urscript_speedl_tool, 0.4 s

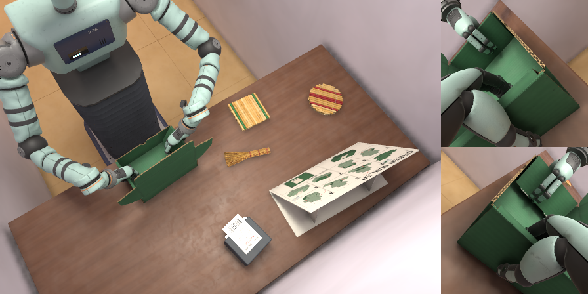R -300 1238 369, 0 100 0, 84 0 54, 12, tips 13 27 105, 18 52 105, 3 52 105. L -130 1237 502, 0 100 0, 75 0 66, 55, tips 13 -6 105, 17 -72 105, 3 -76 105. Base. Camera 2051, 3 93 37, 100 -3 0

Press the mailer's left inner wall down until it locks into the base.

speedl(in_tool([0.000, 0.000, 0.000, 0.00, 0.00, 0.00]), a=5) # right
rq_move(217) # right
set_thumb([-0.002, -0.003, -0.001]) # right
set_index([0.000, 0.000, 0.000]) # right
set_middle([0.000, 0.000, 0.000]) # right
speedl(in_tool([0.000, 0.005, 0.001, 0.00, 0.00, 0.00]), a=5) # left
rq_move(110) # left
set_thumb([0.001, -0.007, 0.000]) # left
set_index([0.000, 0.007, 0.000]) # left
set_middle([0.000, 0.005, 0.000]) # left
set_base([0.000, 0.000, 0.000])
